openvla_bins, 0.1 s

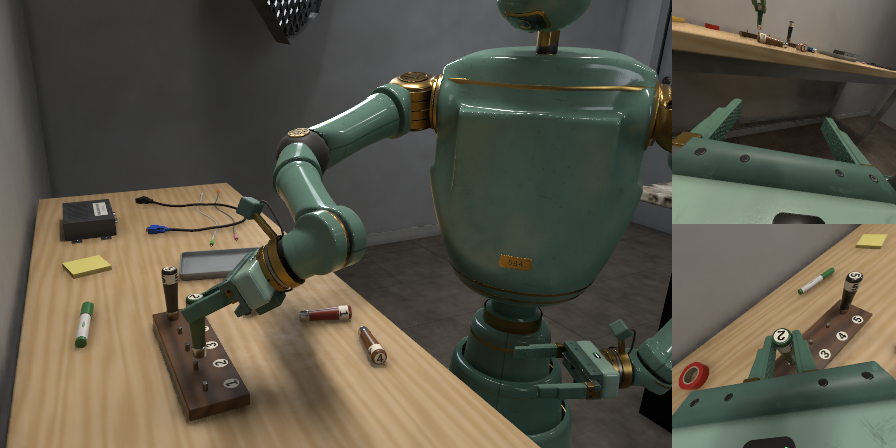R -186 112 723, -86 44 27, 14 -29 95, 24. L 336 251 916, -100 5 3, 1 -28 96, 110. Camera 1314, 2 -95 -31

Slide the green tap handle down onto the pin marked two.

128 128 128 128 128 128 42 128 128 128 128 128 128 255
